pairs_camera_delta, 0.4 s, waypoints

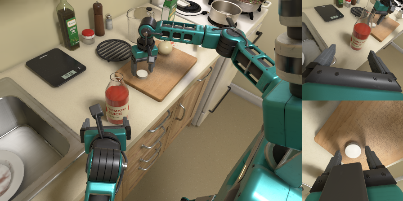R -39 -131 953, -13 64 76, 90 -24 36, 70. L -127 66 627, -17 -29 94, 98 -3 17, 94. Camera 1592, 10 -66 -74

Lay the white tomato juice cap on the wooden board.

R: position x=+9 y=-42 z=-51 rotation rx=+9.3 ry=-7.5 rz=+8.0 grip=+24 | L: position x=+1 y=+0 z=+0
